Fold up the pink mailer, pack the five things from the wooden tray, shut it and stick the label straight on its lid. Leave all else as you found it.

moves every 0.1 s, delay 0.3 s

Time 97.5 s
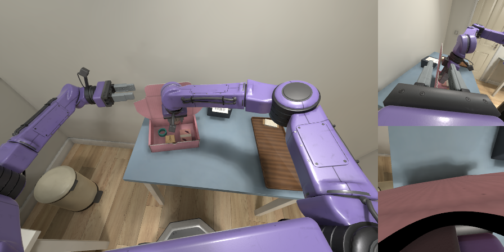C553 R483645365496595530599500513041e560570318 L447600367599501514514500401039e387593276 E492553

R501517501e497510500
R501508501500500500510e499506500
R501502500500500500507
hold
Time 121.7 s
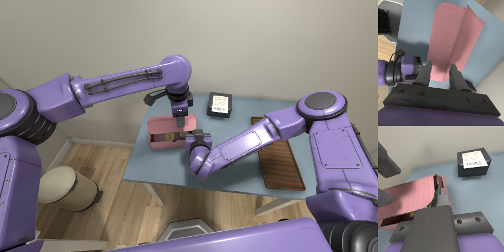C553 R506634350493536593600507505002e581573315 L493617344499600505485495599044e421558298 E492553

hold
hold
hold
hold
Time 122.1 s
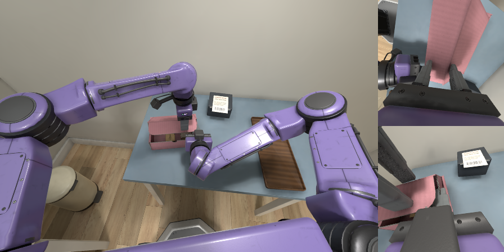C553 R506634350493536593600507504002e582573315 L495621344499600505486495599044e423560299 E492553

R499498500501499500514
hold
hold
hold
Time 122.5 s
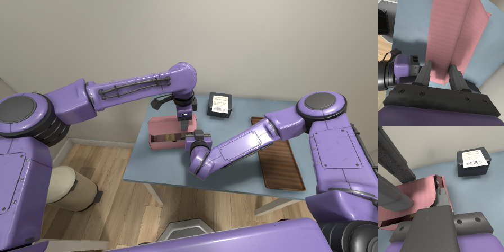C553 R506634351493536593600508505015e582573315 L495621344499600505486494599044e423560299 E492553

R501498492
R502492479
R510493472495504504500e518515494
R525500475486510512500e535515486 L499501500
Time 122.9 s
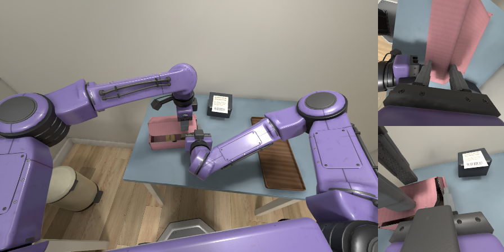C553 R506634350493536593600507505016e582573315 L495621344499600505486495599044e423561299 E492553

R540510486477516519497e551508477
R551518498470520525497e561496467
R550522508466523527500e560492463
R541522516464524529500
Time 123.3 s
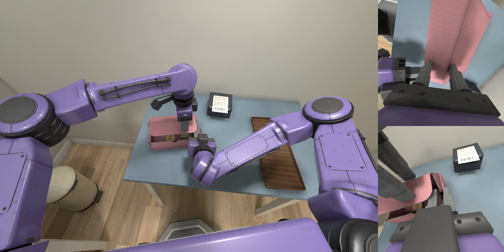C553 R513633343496546589598517495013e591576312 L495621344499600505486495599044e423561299 E492553

R527520526463524529497
R511517536464524530500
R498513545464524530500
R489509549464524531500e488503510
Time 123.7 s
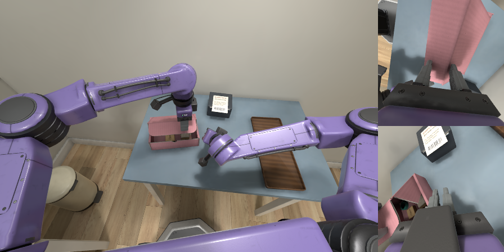C553 R527641347498576565584537460010e608574301 L494621344499600505486495599044e423561299 E492553

R484507551464524531497e479508517
R481506551464525531500e473514520
R472506549465524530495e462518525
R459506544466523529500e450523528
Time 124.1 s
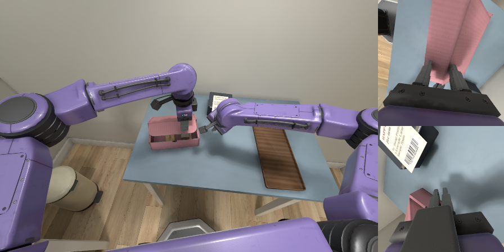C553 R526645361483593532555536425004e606574303 L495621344499600505486495599044e423561299 E492553

R445506535470520526500e441526528
R434507525474517522500e436524524
R439510513481513516500e444523517
R454513503488508510500
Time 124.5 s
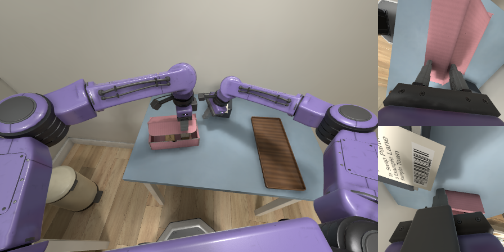C553 R515646376457590504523516404000e591580311 L495621344499600505486495599044e423561299 E492553

R472513497
hold
R494507496
hold
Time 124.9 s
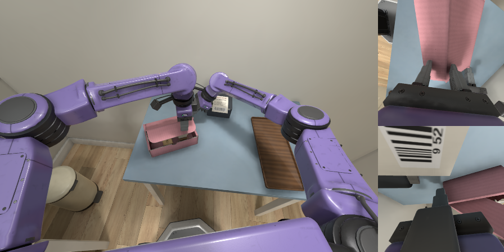C553 R499649380444583495510501401000e577586315 L495622344499600505486495599044e423561299 E492553

hold
hold
L499503502507502501500
L498506504513504502500
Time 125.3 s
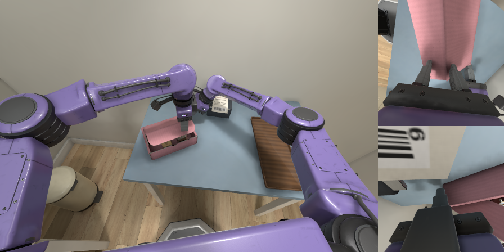C553 R498651380444583495510501401000e576587316 L495622344499600505486495599044e423561299 E492553

L498509506516504502500
L498510507515503502500
L498511507511501501500
L498512509507500501500e497507500
L499513509503500500500e501510502
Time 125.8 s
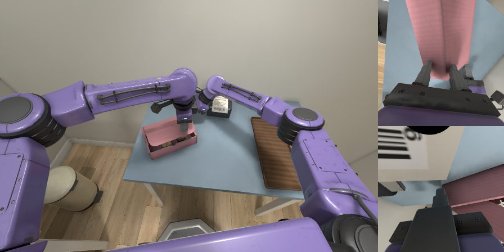C553 R498651379444583495510501401000e576587316 L494623345497598517489482598044e421560298 E492553

L499514509500500500500e501513502
L499515508e502511502
L499516506501500500500
L499517502506500501500
